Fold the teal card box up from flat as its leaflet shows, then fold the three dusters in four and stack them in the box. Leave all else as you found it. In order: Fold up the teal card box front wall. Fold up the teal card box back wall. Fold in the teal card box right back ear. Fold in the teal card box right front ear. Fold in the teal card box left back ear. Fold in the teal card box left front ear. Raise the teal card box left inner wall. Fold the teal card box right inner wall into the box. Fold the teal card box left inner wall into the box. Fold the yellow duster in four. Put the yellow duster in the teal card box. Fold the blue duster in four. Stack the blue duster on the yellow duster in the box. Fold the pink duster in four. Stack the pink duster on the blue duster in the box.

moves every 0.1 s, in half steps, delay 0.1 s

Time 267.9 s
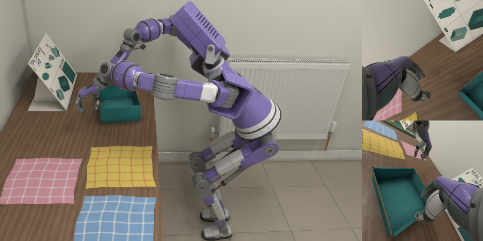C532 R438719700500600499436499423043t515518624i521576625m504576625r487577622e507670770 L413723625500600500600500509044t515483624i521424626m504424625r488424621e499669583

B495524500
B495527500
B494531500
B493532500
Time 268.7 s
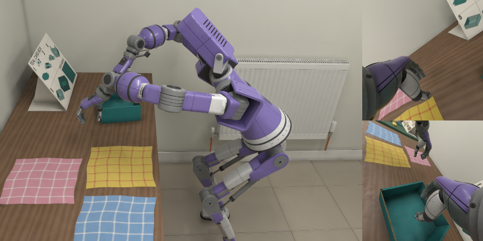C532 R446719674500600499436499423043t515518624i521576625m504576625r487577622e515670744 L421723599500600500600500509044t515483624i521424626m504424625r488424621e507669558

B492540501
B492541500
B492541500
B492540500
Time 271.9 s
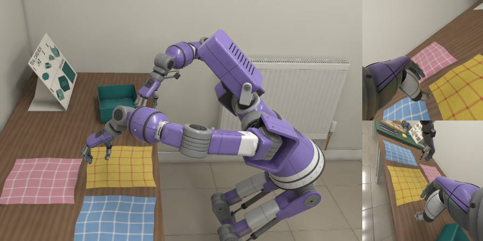C532 R485714617499600500434499425043t515518624i521576625m504576625r487577622e548671693 L439723538500600500600500510044t515483624i521424626m504424625r488424621e526670496

R554488511
R538492506
R519496504
R506498502
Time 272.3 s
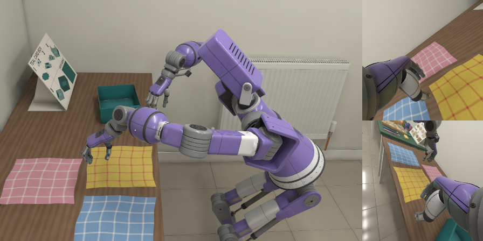C532 R494712618499600500432500426043t515518624i521576625m504576625r487577622e553673696 L439723538500600500600500510044t515483624i521424626m504424625r488424621e526670496

hold
hold
hold
R499500502498502499500
R497500508498504499500
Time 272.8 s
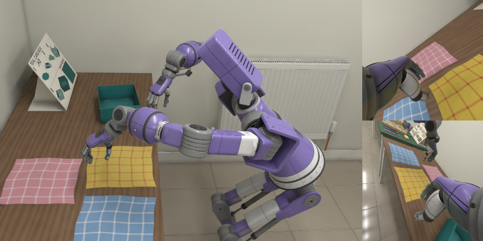C532 R494712619500600500433500426043t515518624i521576625m504576625r487577622e553674696 L439723538500600500600500510044t515483624i521424626m504424625r488424621e526669496

R495500514497506500500
R494498518497508500500
R492498521497510500500
R490498527497512500500e520500507
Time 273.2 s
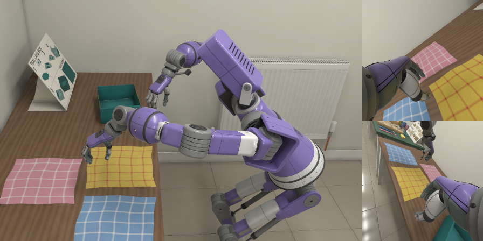C532 R493712621500600498429499430043t515518624i521576625m504576625r487577622e555675697 L439723538500600500600500510044t515483624i521424626m504424625r488424621e526669496

R488498533496514499500e523504510
R487498538493518500500e524512511
R487500540491520498500e524514511
R487500540491518498500e524516511
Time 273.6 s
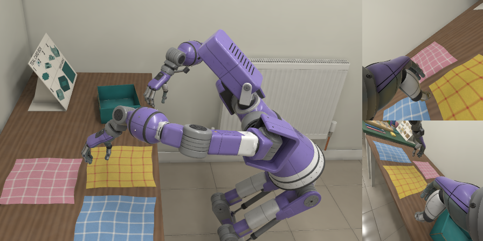C532 R490712628500600494421496438043t515518624i521576625m504576625r487577622e559677699 L439723538500600500600500510044t515483624i521424626m504424625r488424621e526670496

R487502540490518500500e523522510
R487506540488520499500e524528511
R487508540485522496500e523530510
R486512539482520497500e522532507
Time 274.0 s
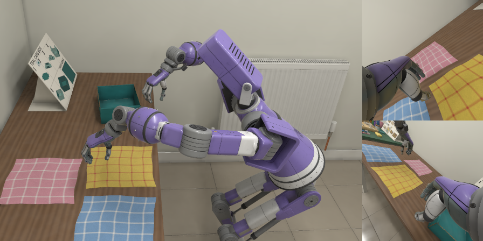C532 R487713638500599484412492453043t515518624i521576625m504576625r487577622e566683702 L439723538500600500600500510044t515483624i521424626m504424625r488424621e526669496

R486514532482518497500
R485518526481518496500
R484522518479516494500
R481524508479512494500
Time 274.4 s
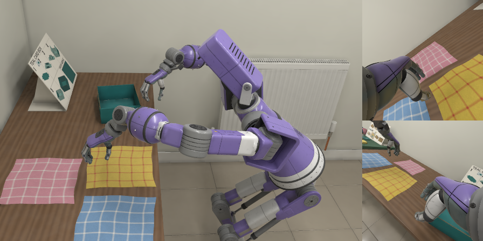C532 R484716643500595470407489465043t515518624i521576625m504576625r487577622e568692703 L439723538500600500600500510044t515483624i521424626m504424625r488424621e526669496

R478524499479510494500
R477524488479508494500
R475524476478506493500
R475524464479502494500
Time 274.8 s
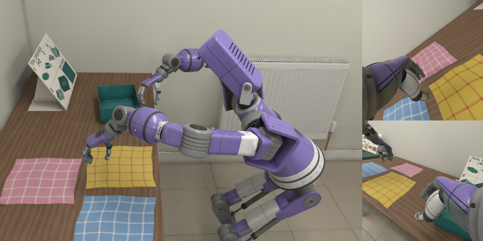C532 R480720641502590457405489472043t515518624i521576625m504576625r487577622e568691703 L439723538500600500600500510044t515483624i521424626m504424625r488424621e526669496

R472522451482498494500
R470518440485496494500
R472514431486494495500
R472510424489490494500
